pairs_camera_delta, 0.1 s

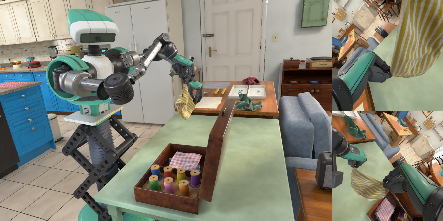R 98 -143 1123, 8 95 31, 100 -9 2, 0, tips 15 40 125, 22 52 126, 5 51 125, -13 47 122, -28 49 109. L 164 -50 1296, 8 95 32, -82 -12 56, 0, tips 13 -40 125, 22 -50 126, 3 -48 126, -13 -47 122, -28 -49 109. Base. Camera 564, -9 -94 -32

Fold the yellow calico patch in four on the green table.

R: position x=+12 y=+2 z=-5 rotation rx=+0.1 ry=+0.0 rz=-0.1 thumb thumb_x=+2 thumb_y=+14 thumb_z=-5 index index_x=-2 index_y=-10 index_z=-3 middle middle_x=+0 middle_y=-3 middle_z=-2 ring ring_x=+0 ring_y=+1 ring_z=+0 little little_x=+0 little_y=+0 little_z=+0 | L: position x=+12 y=+1 z=-4 rotation rx=-0.1 ry=+0.0 rz=-0.1 thumb thumb_x=+3 thumb_y=-14 thumb_z=-5 index index_x=-1 index_y=+7 index_z=-3 middle middle_x=+1 middle_y=+4 middle_z=-2 | base forward=+1 left=+0 turn_left=+0.0
